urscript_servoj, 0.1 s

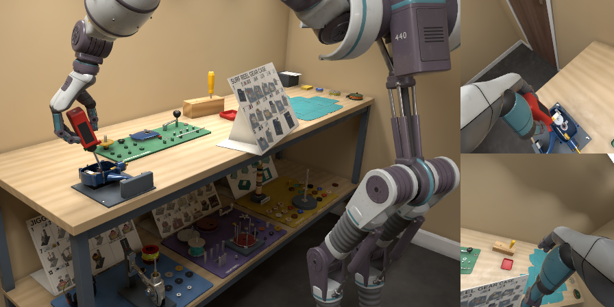R joints 119 21 -63 112 70 -114 81, 597 68 567, 0 0 -100, 100 0 0, 119, tips 21 -14 152, 30 130 154, 6 130 155. L joints 56 123 -77 103 91 -46 93, 262 849 193, 14 -32 -94, 17 -92 34, 36, tips 20 -29 153, 29 -85 154, 5 -86 154. Torso joints 501. Base. Camera -923 989 584, 83 -42 -37, -44 -90 3
servoj([2.0806, 0.3653, -1.0990, 1.9570, 1.2237, -1.9815, 1.4107]) # right
rq_move(0) # right
set_thumb([0.021, -0.014, 0.152]) # right
set_index([0.030, 0.130, 0.154]) # right
set_middle([0.006, 0.130, 0.155]) # right
servoj([0.9787, 2.1509, -1.3499, 1.8042, 1.5941, -0.8007, 1.6196]) # left
rq_move(178) # left
set_thumb([0.020, -0.029, 0.153]) # left
set_index([0.029, -0.085, 0.154]) # left
set_middle([0.005, -0.086, 0.154]) # left
set_torso([0.501])
set_base([0.000, 0.000, 0.0000])

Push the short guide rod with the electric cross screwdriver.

servoj([2.0804, 0.3663, -1.0984, 1.9584, 1.2242, -1.9815, 1.4113]) # right
servoj([0.9621, 2.1613, -1.3319, 1.8302, 1.5546, -0.8079, 1.6645]) # left
rq_move(210) # left
set_thumb([0.024, -0.063, 0.142]) # left
set_index([0.029, -0.062, 0.147]) # left
set_middle([0.006, -0.074, 0.150]) # left
set_base([0.000, 0.000, -0.0003])
